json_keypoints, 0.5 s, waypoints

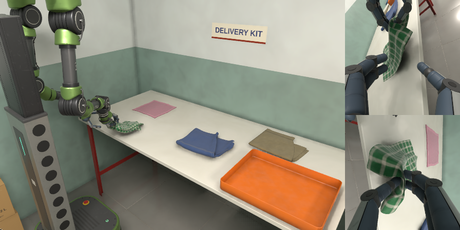R 386 -36 905, 72 24 -65, 67 1 74, 0, tips 0 -10 147, 12 8 147, -12 7 148. L 358 88 878, 48 -78 -39, -64 -1 -77, 56, tips 0 37 146, 12 -36 147, -12 -36 147. Base. Camera -530 -1392 1704, 67 61 -43, 67 -75 -2
{"right": {"points": [299.3, -64.9, 982.4, 379.0, -35.7, 897.0, 392.6, -35.6, 912.2], "thumb": [0.0, -9.9, 146.6], "index": [11.5, 7.8, 147.5], "middle": [-11.5, 7.5, 147.8]}, "left": {"points": [299.8, 182.2, 924.9, 333.2, 88.2, 848.2, 382.1, 88.6, 906.9], "thumb": [0.0, 37.4, 145.6], "index": [11.5, -36.5, 146.9], "middle": [-11.5, -35.7, 146.9]}, "base": [0.0, 0.0, 0.000]}

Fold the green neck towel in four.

{"right": {"points": [327.5, -70.5, 1016.0, 403.9, -37.1, 929.1, 417.7, -37.0, 943.6], "thumb": [0.0, 20.9, 127.7], "index": [11.5, -15.2, 134.9], "middle": [-11.5, -16.5, 134.8]}, "left": {"points": [336.0, 186.7, 931.6, 355.4, 83.0, 862.8, 406.6, 83.2, 919.3], "thumb": [0.0, 37.3, 144.9], "index": [11.5, -36.6, 146.3], "middle": [-11.5, -36.1, 147.3]}, "base": [0.1, 0.0, 0.000]}
